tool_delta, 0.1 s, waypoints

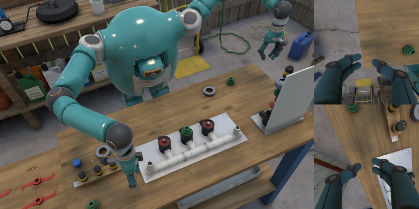R -145 757 375, 1 100 0, -12 0 99, 24, tips 0 -21 146, 12 20 147, -12 20 146. L 477 756 973, -1 100 0, -97 -1 -24, 24, tips 0 21 145, 12 -20 146, -12 -20 146. Base. Camera 1725, -6 73 68, 100 9 0

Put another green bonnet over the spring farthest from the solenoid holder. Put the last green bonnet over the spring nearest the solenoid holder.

R500500500500498500501t500500500i500500500m500501501 L500499500t500500500i500499500m500500500 B500471500
